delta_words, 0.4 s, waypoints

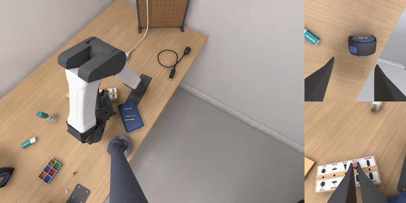R -227 538 264, -12 61 78, 99 0 15, 9. L -631 506 -86, 0 100 -1, -43 -1 -90, 75. Camera 619, 0 93 36, 100 0 0

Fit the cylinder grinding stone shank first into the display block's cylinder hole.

R down 3 away 1 close 4 L right 0
